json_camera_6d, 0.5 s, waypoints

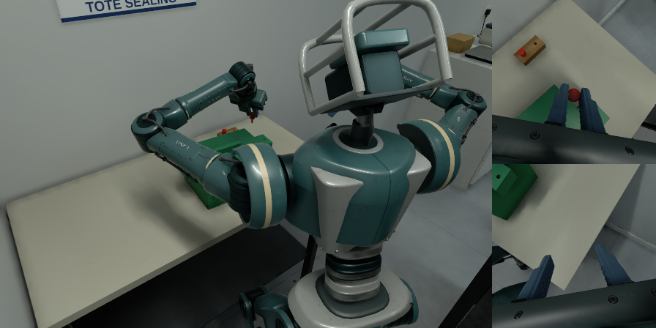R 307 -197 1214, -52 63 57, 18 -58 80, 60. L 22 -175 1155, 16 36 92, 93 27 -27, 16. Base. Camera 763, 3 -80 -60
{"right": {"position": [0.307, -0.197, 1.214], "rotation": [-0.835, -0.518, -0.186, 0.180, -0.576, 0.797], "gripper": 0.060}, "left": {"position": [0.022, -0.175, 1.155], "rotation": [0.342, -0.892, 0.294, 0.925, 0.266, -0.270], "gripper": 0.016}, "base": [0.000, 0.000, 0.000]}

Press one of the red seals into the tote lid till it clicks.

{"right": {"position": [0.307, -0.197, 1.214], "rotation": [-0.835, -0.517, -0.186, 0.180, -0.577, 0.797], "gripper": 0.060}, "left": {"position": [0.050, -0.115, 1.110], "rotation": [0.343, -0.890, 0.299, 0.924, 0.264, -0.275], "gripper": 0.000}, "base": [0.000, 0.000, 0.000]}
